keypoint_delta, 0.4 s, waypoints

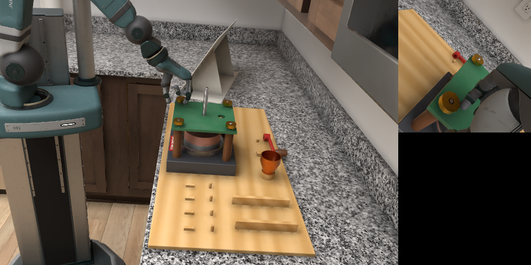R -32 467 1031, 0 100 1, 100 0 6, 20, tips 16 23 124, 15 73 126, 6 43 74. Base. Camera 1556, 4 49 87, 100 -8 0

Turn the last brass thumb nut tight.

R522501530506499497496499502t500500500i500498499m500500500 B500500499
